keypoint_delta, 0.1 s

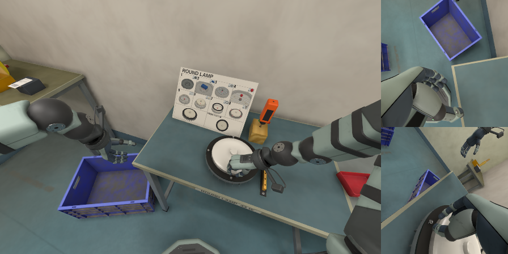R 164 524 247, -4 100 1, -95 -4 31, 5, tips 12 27 104, 13 52 106, 6 37 62, -8 34 55. L -229 453 309, 69 65 32, 64 -75 15, 56, tips 13 -5 104, 17 -74 105, 3 -74 105, -11 -74 102. Base. Camera 1455, 0 73 68, 100 0 0

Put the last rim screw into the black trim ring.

R530490511502500497493500500t500500500i500500500m500500501r500500501 L499500499498503500504497502t500500500i501499500m500500500r500500500 B500500500
